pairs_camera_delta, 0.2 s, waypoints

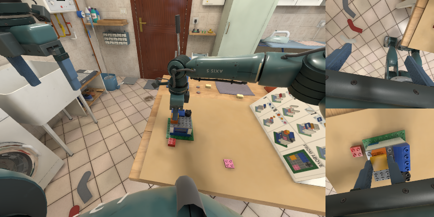R 53 25 514, 0 75 67, 11 -66 74, 31. L -274 -65 302, 0 75 66, 99 11 -12, 110. Base. Camera 487, 0 -75 -66

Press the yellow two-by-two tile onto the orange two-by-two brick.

R: position x=-2 y=+2 z=+3 rotation rx=+0.0 ry=+0.0 rz=+0.2 grip=-31 | L: position x=+0 y=+0 z=+0 | base forward=+0 left=+0 turn_left=+0.0
